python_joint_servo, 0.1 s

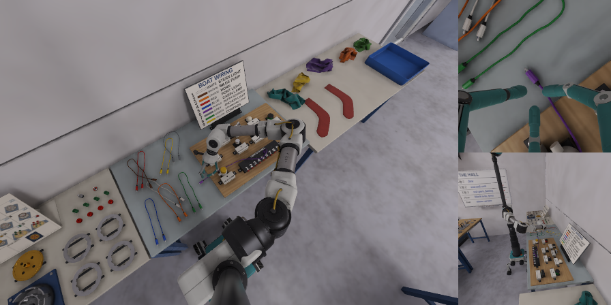R joints 79 61 -102 103 -80 59 -73, 437 -159 63, -6 38 -92, 30 -87 -38, 24, tips 0 -18 200, 16 9 199, -16 9 199. Torso joints 446. Base. Camera 32 -47 1100, 38 -27 -89, -59 -81 0
arm.servo_j([1.378, 1.068, -1.772, 1.799, -1.388, 1.029, -1.277])
arm.gripper.move(0.024)
arm.move_thumb(0.000, -0.018, 0.200)
arm.move_index(0.016, 0.009, 0.199)
arm.move_middle(-0.016, 0.009, 0.199)
torso.move(0.446)
base.move(0.000, 0.000, 0.000)

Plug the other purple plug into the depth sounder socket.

arm.servo_j([1.344, 1.127, -1.767, 1.816, -1.354, 0.962, -1.154])
arm.move_thumb(0.000, -0.019, 0.200)
arm.move_index(0.015, 0.009, 0.199)
